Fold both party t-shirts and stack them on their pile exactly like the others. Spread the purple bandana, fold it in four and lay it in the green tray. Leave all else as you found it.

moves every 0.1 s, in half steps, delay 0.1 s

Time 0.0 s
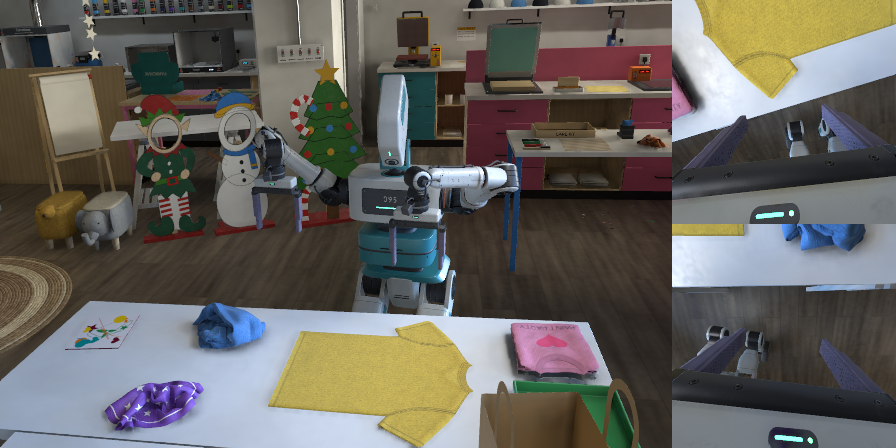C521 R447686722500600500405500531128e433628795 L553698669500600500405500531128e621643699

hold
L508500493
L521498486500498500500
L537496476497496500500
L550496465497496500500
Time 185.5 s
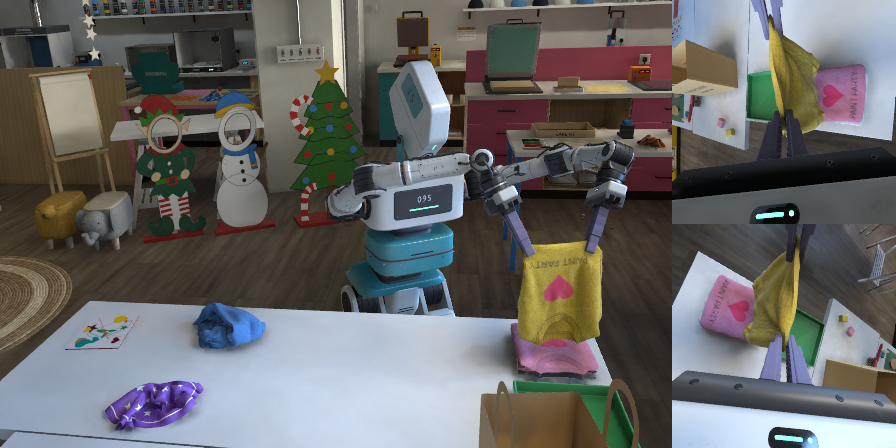C521 R618667610539582458503453412008e519627653 L654667611463581454496548588008e667635713

R502506481489512501500 L506506464487510495500
R500506477489514501500 L506506464487510495500
R500506480489514501500 L504506462489510494500
R501504483489512501500 L503506467491508495500
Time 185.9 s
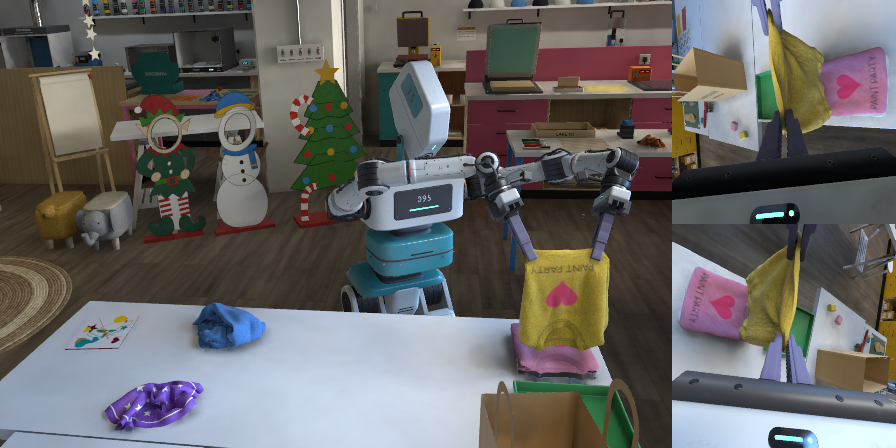C521 R618669605533578447495445416008e522625655 L655668603463578449504556583008e664638707

R500502484489510501500 L502504471491508495500
R500502487492508501500 L506502477491506495500
R499502492494506501500 L504502482494504498500
R499502494497504500500
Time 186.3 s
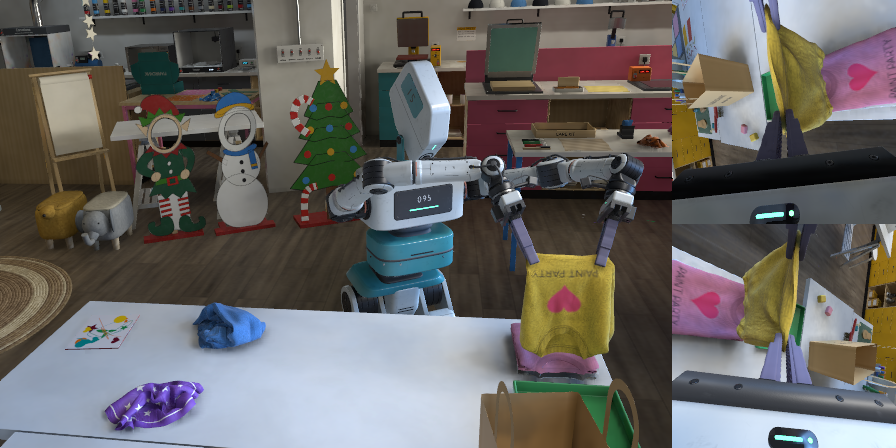C521 R618669602528574439489439421008e525625657 L656670597462576447511561579008e658641700

L500500497498500499500
hold
hold
hold
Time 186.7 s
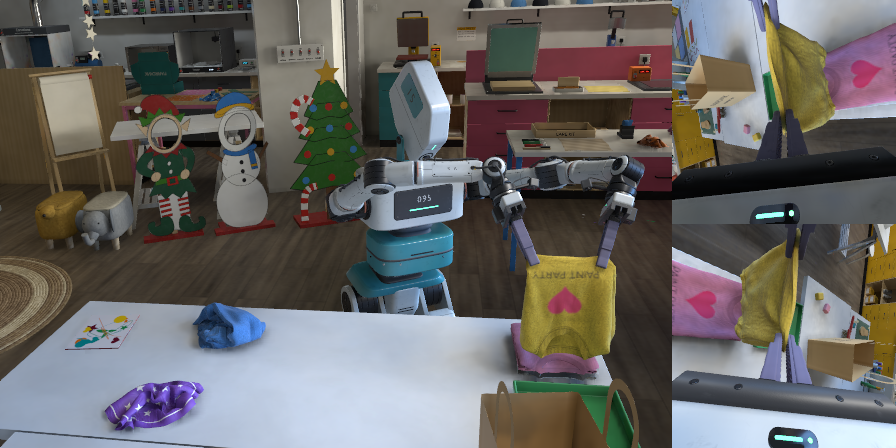C521 R618670601527573437488438422008e526625657 L656670596462575446512562578008e656641699

hold
hold
hold
hold
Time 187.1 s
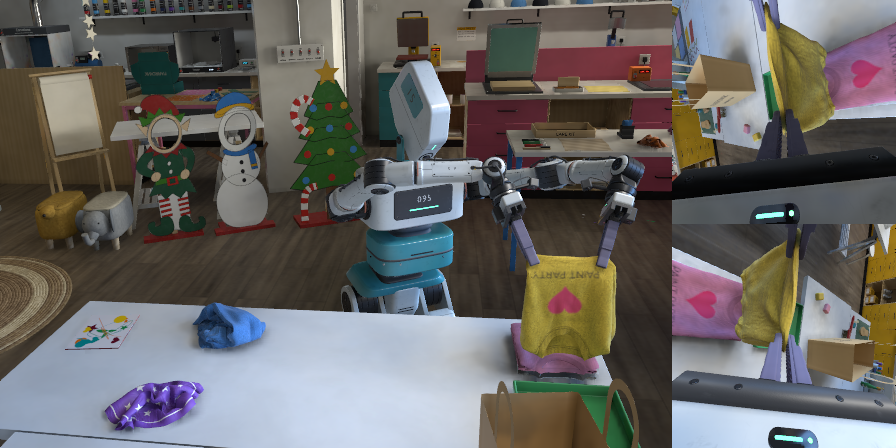C521 R618670601527573438488438422008e526625657 L656670596462575446512562578008e657641699

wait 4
R498504496 L499504494
R497508490497500500500 L499510489497500500500
R498516483494500501500 L498516483494500501500
R498520480493500502500 L500520480493500499500
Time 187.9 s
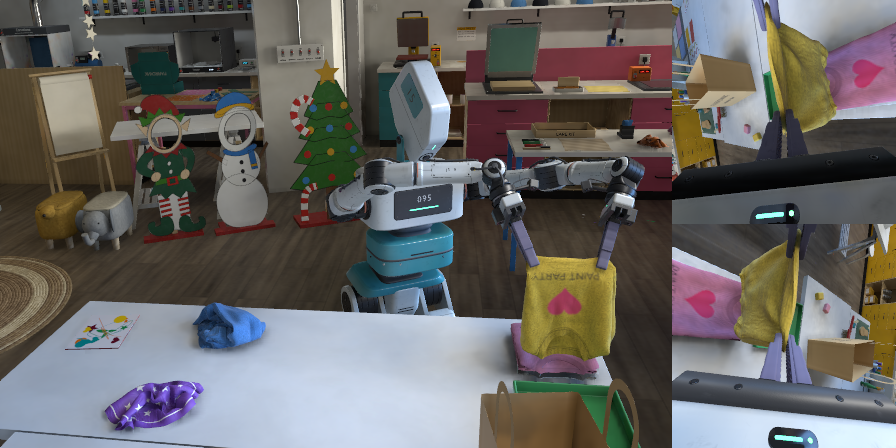C521 R618671600527573437488438423008e526626657 L655671594462575445512562577008e656642699

R497526478492500501500 L497526478492500501500
R496530479490500500500 L494530478490500503500
R498532483489500501500e500504497 L499532482489500501500
R499534489490500503500e503504500 L501534488490500500500
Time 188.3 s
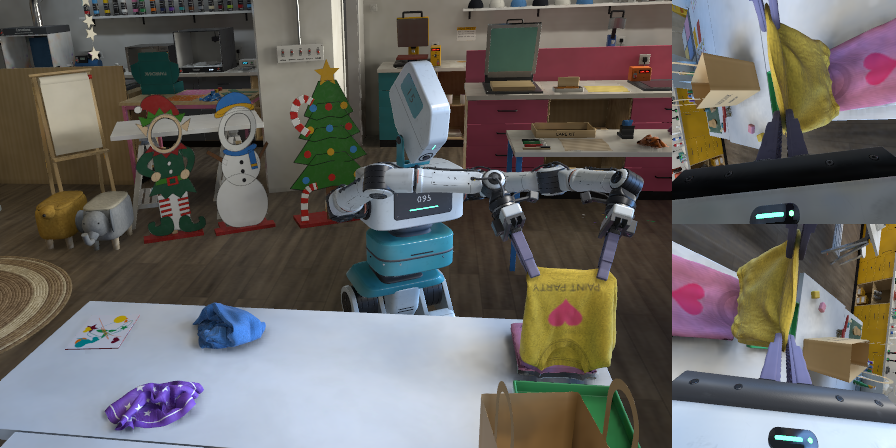C521 R617676595526569433489433427008e525628655 L655676590461571441511567573008e658646699

R500536497 L501536496494500501500e523514516
R500538503 L500536503
R499536507 L501536508
R501538511 L503538512503500500500
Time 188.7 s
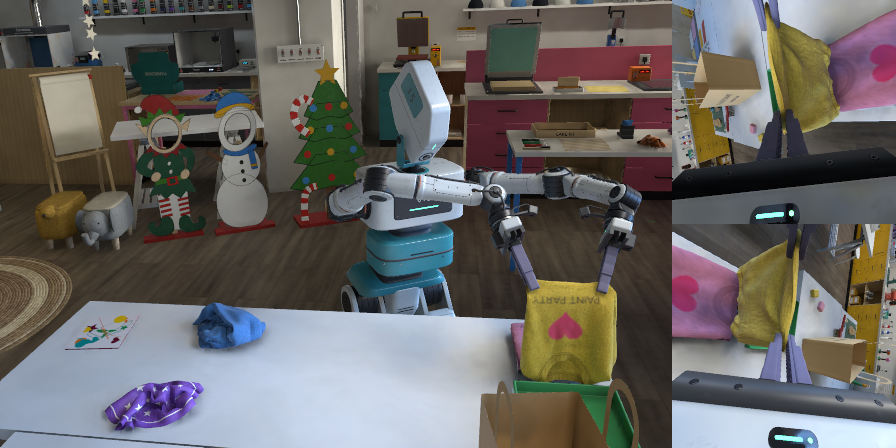C521 R617684594525566430489430430008e526630654 L655684588461568438511570570008e664650703

R502536514503500500500 L502536514
R502534517 L502534517
R503530522503500500500 L504530524503500500500
R504526531503500500500 L505524529
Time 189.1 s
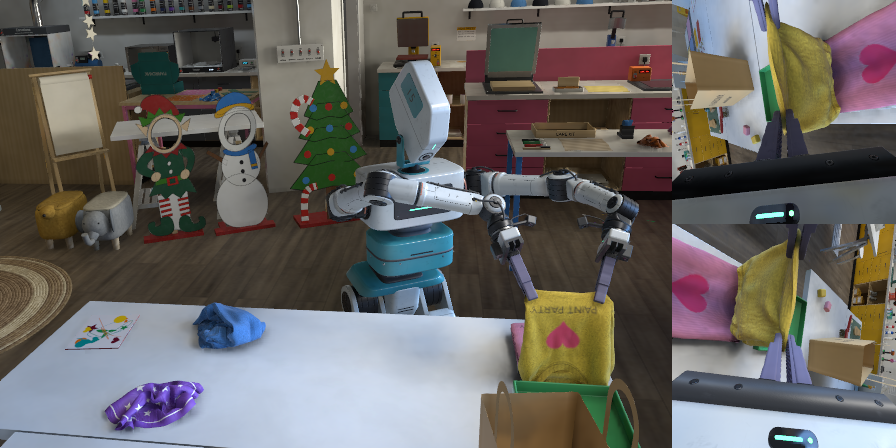C521 R617692597526567431489431429008e527632653 L655692591461569439511570571008e669653707

R504520534503502500500 L504520534503500500500
R503518535503502500500e507494508 L506518535e523496533
R503518535503500500500 L504516534503500500500
R504516534 L504518534
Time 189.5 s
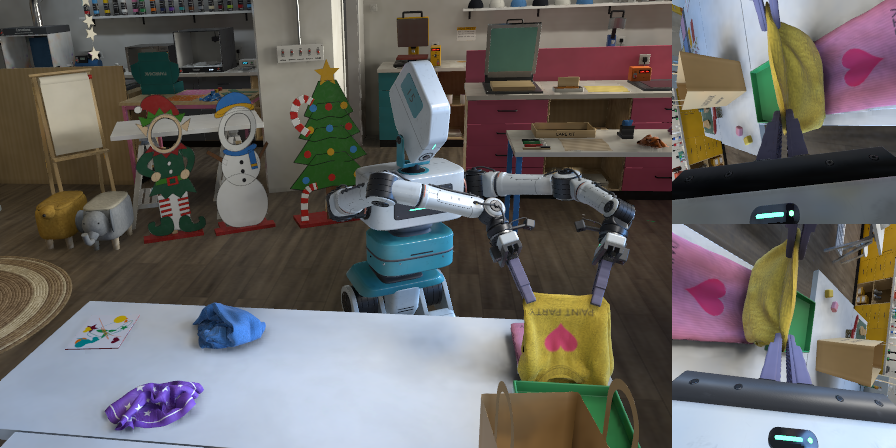C521 R618697604525569432488432427008e528633654 L656697598461570440511568572008e674654713

R504518534503500500500 L504518534
R504522534 L504522534
R503522532 L504520534
R503520532 L504520534
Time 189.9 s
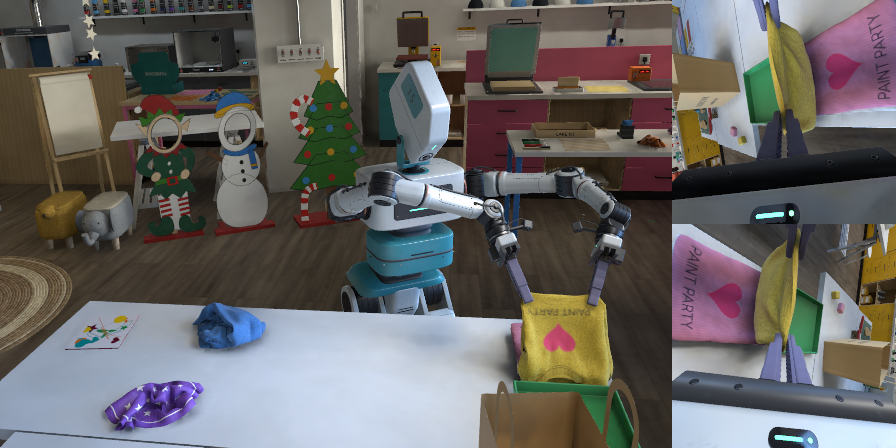C521 R619702612526570433488433426008e530633654 L657702606461571441511567573008e679654721

R503520532 L505522532
R505522532 L504522531
R504522531e515498510 L504522531
R502522530 L504522531
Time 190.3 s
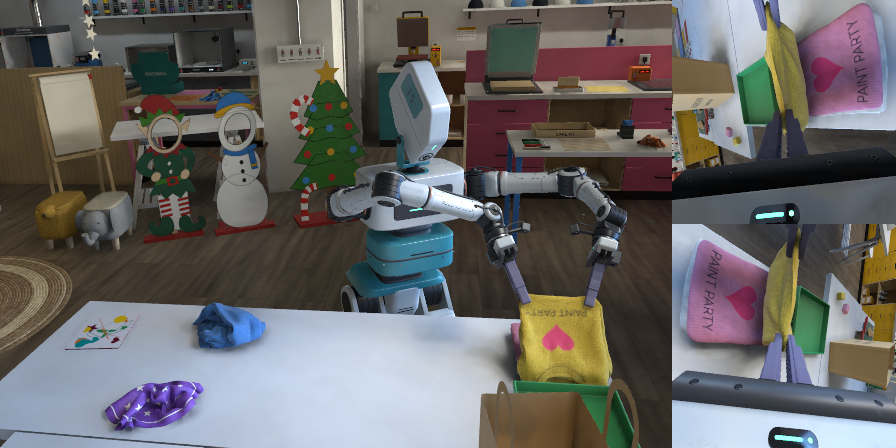C521 R620706619526570433488433426008e533634655 L658706613461571441511567573008e683656728

R504522531499500502500 L504524531
R502524530497500500500 L502524530e509502530
R502524530497500500500 L503524528497502500500
R502524530497500500500 L503522528496502499500
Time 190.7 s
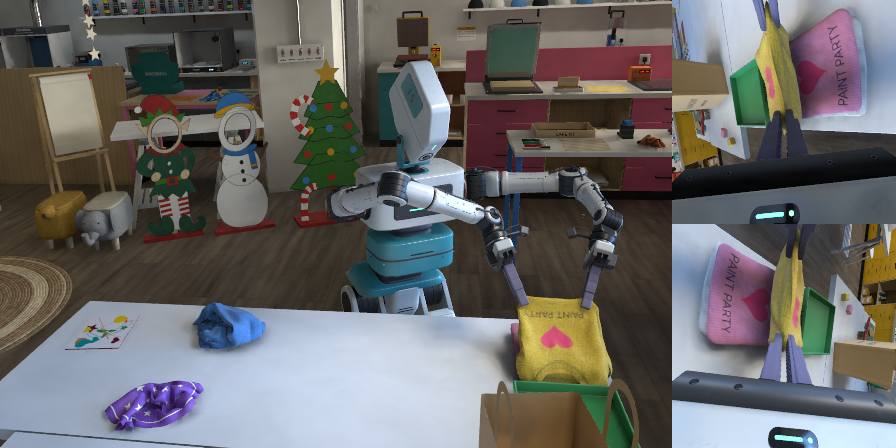C521 R621711626526569432489432427008e536634657 L659712620461571441511567573008e686658735

R503526528497500500500 L503526528497500500500
R502528527497500500500 L503526528497500500500
R502526527496500502500 L502526527497500500500
R502526527496500502500e519522505 L503526525496500502500
